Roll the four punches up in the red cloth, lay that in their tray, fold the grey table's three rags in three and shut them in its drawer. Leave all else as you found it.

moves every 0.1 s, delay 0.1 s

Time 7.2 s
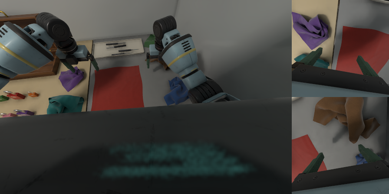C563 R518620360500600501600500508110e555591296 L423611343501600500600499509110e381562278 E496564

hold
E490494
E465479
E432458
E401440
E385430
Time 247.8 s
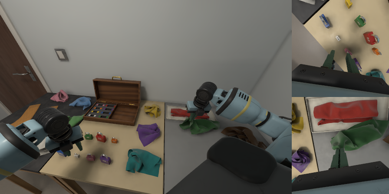C534 R569619365500598520600501498002e621577300 L420622317495600508585500553036e391570242 E469534

R511516487496506500500e497523487
R509513489497504500500e497518489
R507510491498503500500e498513491
R505506494499503500500e499508494
R503503497e499505497
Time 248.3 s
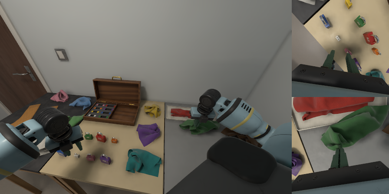C534 R574626360501599515599500489002e620588293 L420622317495600508585500553036e391570242 E469534

R501501499
hold
R500500500499500499500
hold
R500500500500500500500
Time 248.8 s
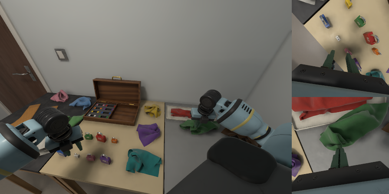C534 R575626359502599514599500488002e620589292 L420621317495600508585500553036e391570242 E469534

R499500500
R498500501 B500500499
R497500502500499500500 B500500497
R496500502 B500500496
R494500502500499500500 B500500495
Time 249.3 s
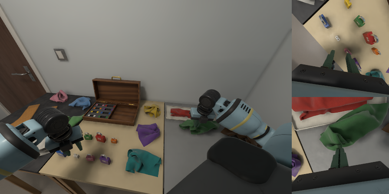C534 R574626359502599514599500489002e620589293 L421622317495600508585500553036e391570242 E469534

R493500503500499500500 B500500493
R492500503500499500500 B500500492
R492500504500498500500 B500500491
R490500504500498500500 B500500490
R489500505500498500500 B500500489
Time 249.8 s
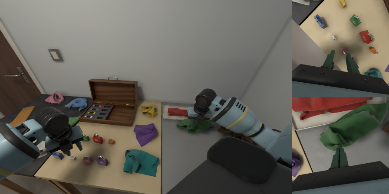C534 R570626361501599514600500492002e618589296 L421622317495600508585500553036e391570242 E469534

R487500505500498500500 B500500488
R486500505500497501500 B500500487
R485501505500497501500 B500500486
R484500505500497500500 B500500485
R483500506500497500500 B500500484
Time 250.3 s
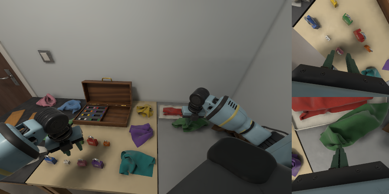C534 R562626364500599514600500497002e613590301 L420622317495600508585500553036e391570242 E469534

R481500506500497500500 B500500482
R480500506500496500500 B500500481
R480500506501496500500 B500500481
R479500506500496500500 B500500481
R478500506500496500500 B500500480
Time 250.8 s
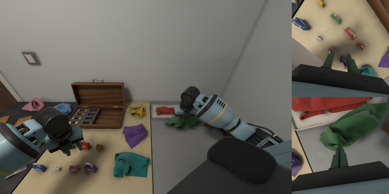C534 R552626367500599514600500503002e605593307 L420622317495600508585500553036e391570241 E469534

R477500506500496500500 B500500479
R476500505500496500500 B500500478
R476500505500496500500 B500500477
R475500505500495501500 B500500477
R475500505500495500500 B500500477
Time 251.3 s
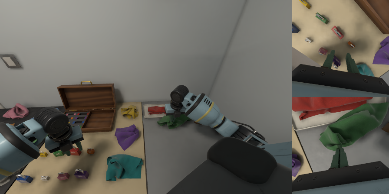C534 R539626370498599514599500511002e594595313 L421622317495600508585500553036e391570241 E469534

R474500504501496500500 B500500476
R473500503501495500500 B500500475
R473500503500495500500 B500500475
R473500503500495500500 B500500475
R472500502500495500500 B500500475
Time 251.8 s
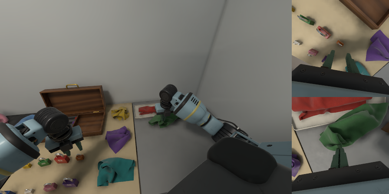C534 R525626372497599513598500520002e583597318 L420622317495600508585500553036e391570241 E469534

R472500502500495500500 B500500475
R472500501500495501500 B500500475
R472500501500495501500 B500500475
R472500500500496500500 B500500475
R472500500500496500500 B500500475
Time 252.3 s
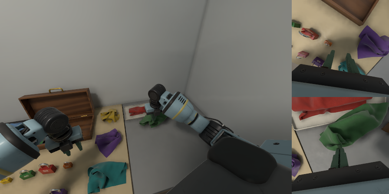C534 R510626373496599513596500529002e571597321 L420622317495600507585500553036e390570241 E469534

R473500499500495500500 B500500475
R473500499500495500500 B500500475
R473500498500495500500 B500500475
R473499498501495500500 B500500476
R475500497501495500500 B500500477
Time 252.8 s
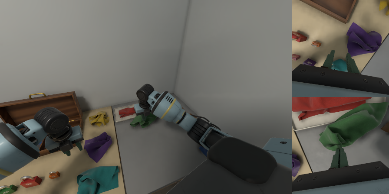C534 R495626372495599513593500538002e558596323 L421622317495600508585500553036e391570241 E469534

R475500497500496500500 B500500477
R475500497500496500500 B500500477
R476499497500496501500 B500500478
R477500496500496500500 B500500479
R478500496500496500500 B500500479
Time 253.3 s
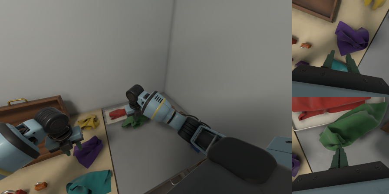C534 R482626370493599512589500545002e548594323 L421622317495600507585500553036e391570241 E469534

R478500495500496500500 B500500480
R479500495500496500500 B500500481
R480500495500496500500 B500500482
R482500496500497500500 B500500482
R482500496500497500500 B500500483
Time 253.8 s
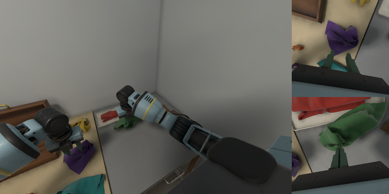C534 R471626368493599512586500552002e538592323 L421622317495600508585500553036e391570241 E469534

R484500496500497500500e489493500 B500500484
R485500495500497500500 B500500485
R485499496500498501500 B500500486
R486501495500498501500 B500500488
R488500496500498500500 B500500489
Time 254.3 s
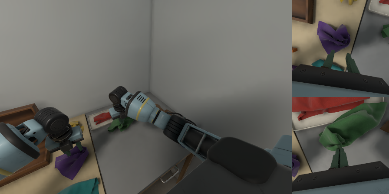C534 R462627366492599511583500556002e532589322 L420622317495600507585500553036e391570242 E469534

R489500497500498500500 B500500490
R491499497500498500500 B500500490
R492500497500498500500 B500500492
R493500497 B500500493
R494500498500499500500 B500500494
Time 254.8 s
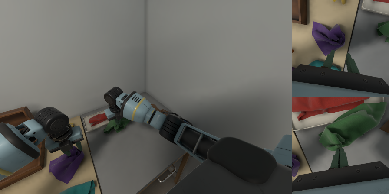C534 R457627364492599511581500559002e527588321 L420622317495600508585500553036e391570242 E469534

R496500499 B500500495
R497500499 B500500497
R498500499
hold
hold
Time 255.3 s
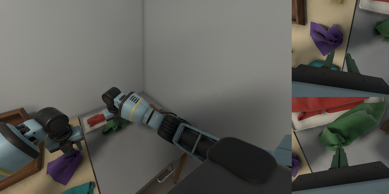C534 R455626363492599511580500560002e526587320 L420622317495600508585500553036e391570242 E469534

hold
E502500
E516503
E539507
E556511
E555511
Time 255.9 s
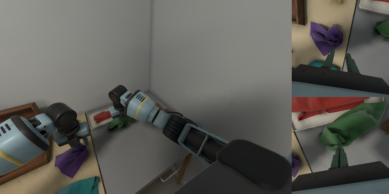C535 R467626367493599512585500552002e534587318 L429621324496600508589500545036e393569252 E474535

hold
hold
hold
hold
hold
hold
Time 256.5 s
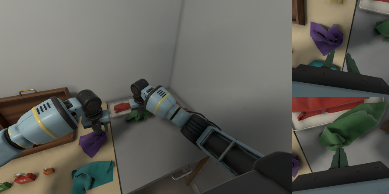C537 R490625370495599513592500538002e548586311 L445621334497600509595500531036e398569269 E483537

hold
R500496500501500501500
R501490499503500501500
R502479499507500503500
R503468498511500504500
R503459498513500505500
R503455497514500506500
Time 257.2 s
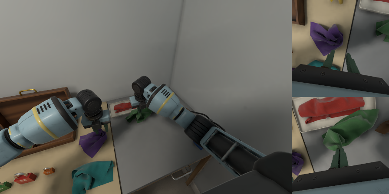C537 R490617370491597523592500538002e553588312 L445621334497600509595500531036e398569269 E483537

R503454497514499506500
R504455497515499506500
R504456497515498507500
R503457495515498507500
R502458495515497507500
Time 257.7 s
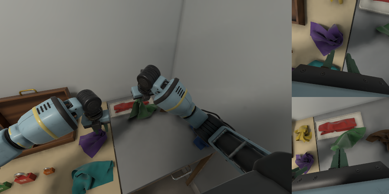C537 R492592368479585547592500540002e562587312 L445621334497600509595500531036e398569269 E483537

R503457496515497507500e514493503
R503457496514497507500
R503456495514497507500
R503454495513496507500
R503454496512496506500
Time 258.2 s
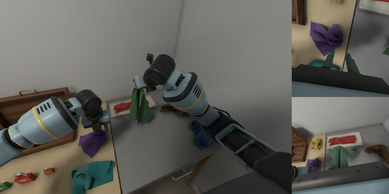C537 R494569365466566567589500545002e568584314 L445621334497600509595500531036e398569269 E483537

R503456497511495506500
R503460497510495506500
R502473498507497504500
R501485499504499502500
R500494500502499501500
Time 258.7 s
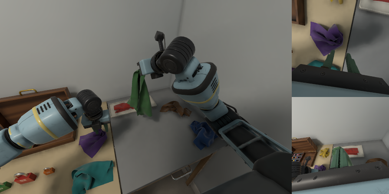C537 R496548363455549575586500552002e571579316 L445621334497600509595500531036e398569269 E483537

hold
hold
hold
hold
hold
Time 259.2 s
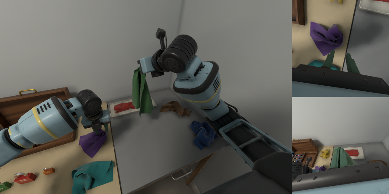C537 R496546363454547575585500552002e571579316 L445621334497600509595500531036e398569269 E483537

hold
L501499499501501500504
L503498498503501501500
L506497496507503501500
L510495495510505502500
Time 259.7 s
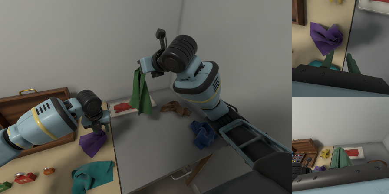C537 R496546363454547575585500552002e571579316 L446620334497599511595500530040e397569269 E483537

L512493493512506503500
L514492493514506503500
L514492492515506503500
L515492492515507502500
L515492492514507502500
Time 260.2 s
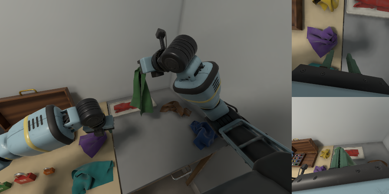C537 R496546363454547575585500552002e571579316 L452616331494594534598499520040e393569265 E483537

L515492492514507503500
L516492493514506503500
L519493493515506502500e500502500
L523495494515506500500e503504501
L525496495515506500500
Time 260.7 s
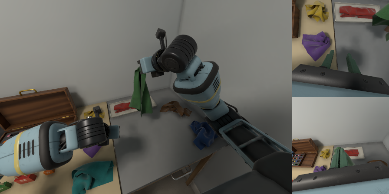C537 R496546363454547575585500552002e571579316 L461612326496581559600500507040e391571264 E483537

L526497495515506500500
L527497495515505499500
L528498494515505499500
L528497494516506499500e513512504
L527497494516506499500e513510504
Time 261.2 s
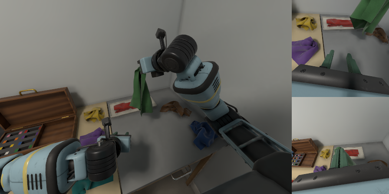C537 R496546363454547575585500552002e571579316 L475610324503562579600498497040e397577265 E483537

L527496494515506499500
L525497494514505500500
L522498495512504500500
L515498497509503500500
L508499498505502500500
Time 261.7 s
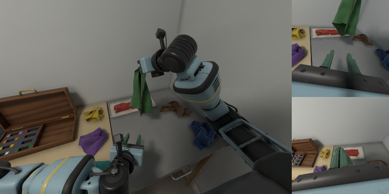C537 R496546363454547575585500552002e571579316 L489608320512539591599500487040e404583267 E483537

hold
L501500500
hold
hold
hold
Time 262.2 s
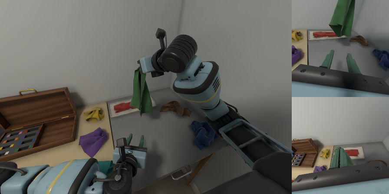C537 R496546363454547575585500552002e571579316 L491608320514534593599500485040e406584267 E483537

hold
hold
hold
hold
hold
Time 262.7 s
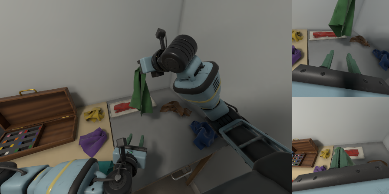C537 R496546363454547575585500552002e571579316 L491608320514534593599500485040e405584267 E483537

hold
hold
L499499501500502499494
L496498503501504499500
L492495506501508499494e480486495
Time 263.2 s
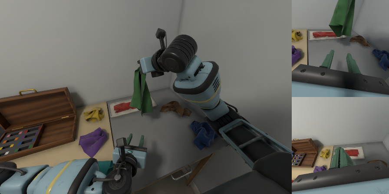C537 R496546363454547575585500552002e571579316 L491608320515534593599500484037e405584267 E483537

L488493509502512499500e471479491
L485491511502514499500
L483491511502516499500
L483490511502517499500
L483490511502517499500
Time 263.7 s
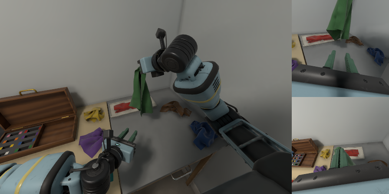C537 R496546363454547575585500552002e571579316 L484604325535531588593499463031e390574261 E483537

L485490512502517499500
L488490513502516498500
L491490515502516498500
L494490518502517498500
L496490519502517498500
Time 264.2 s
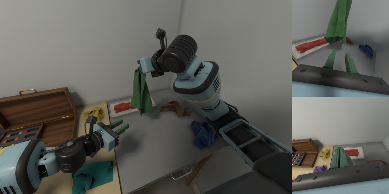C537 R496546363454547575585500552002e571579316 L477599332561526575578500437031e378565252 E483537

L497489519501517498500
L497489519501517498500
L497489519502516499500
L497491517502516499500
L497492515501514499500e512503512
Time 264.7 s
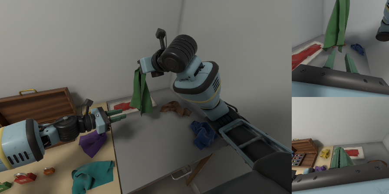C537 R496546363454547575585500552002e571579316 L474593342581522554555500417031e380561256 E483537

L497494510500510499500e510504509
L499497505500505499500e506501506
L500498502
L500500500500501500500
hold
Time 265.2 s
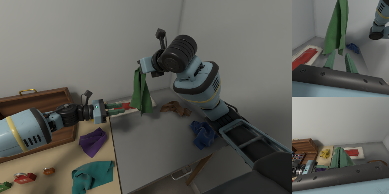C537 R496546363454547575585500552002e571579316 L473591347589521541542500409031e384562260 E483537

hold
L501500501500501500504
L503500502500503499500
L506499504500508499500
L509500506500512499500
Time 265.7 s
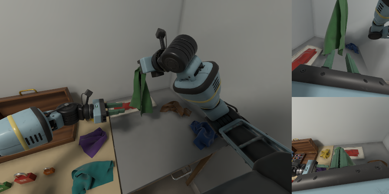C537 R496546363454547575585500552002e571579316 L473590348590520538539500408035e385562261 E483537

L510498509501515499500
L511499509501516499500
L511498508500516499500
L511499507500514499500
L512500505500510499500
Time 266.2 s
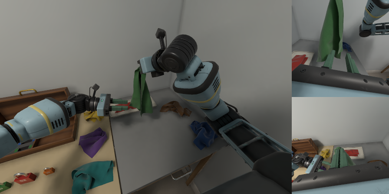C537 R496546363454547575585500552002e571579316 L479590351597518513513500401035e401563272 E483537

L513501503500506499500
L513502501
L514502501
L514503501
L515503501
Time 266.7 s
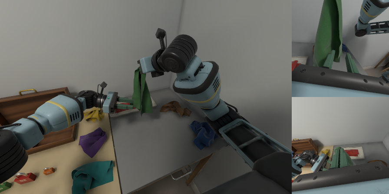C537 R496546363454547575585500552002e571579316 L486590353599517503503500400035e413565278 E483537

L513503501
L512502500
L508502500
L504501500
hold
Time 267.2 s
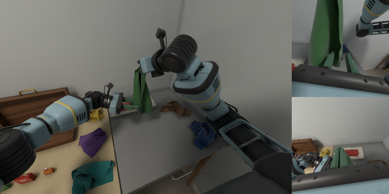C537 R496546363454547575585500552002e571579316 L492592353599517503503500400035e416566279 E483537

hold
L500500500
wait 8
L500500500500500500494
hold
L500500500500500500494
